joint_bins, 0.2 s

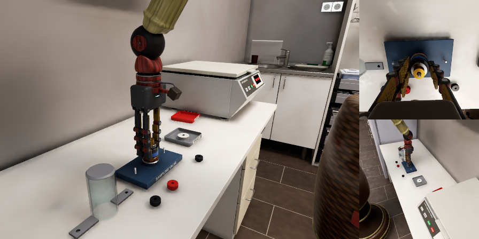R joints 45 31 37 79 0 32 9, 458 -423 821, 0 0 -100, -80 -59 0, 42. Torso joints 263. Base. Camera 620 134 1112, -39 -86 -34, -91 40 2

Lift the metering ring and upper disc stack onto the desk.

128 121 126 131 128 134 128 72 128 128 128 128
